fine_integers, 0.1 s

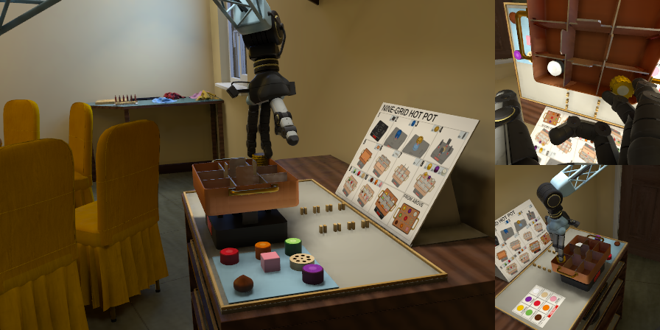R 783 -14 203, -4 -25 -97, 14 96 -25, 151, tips 0 -117 161, 30 103 172, 0 57 178, -30 -25 119. Camera 254 -1009 424, 40 89 -23, 90 -42 -4
78319,-1353,20348,-2326,-30893,3915,15053,0,-11709,16072,3034,10338,17218,0,5674,17833,-3034,-2531,11930

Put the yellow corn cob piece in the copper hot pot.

78376,-1318,20001,-2265,-30907,3905,15230,0,-11679,16086,3034,8921,17907,0,7066,17716,-3034,-2509,11969
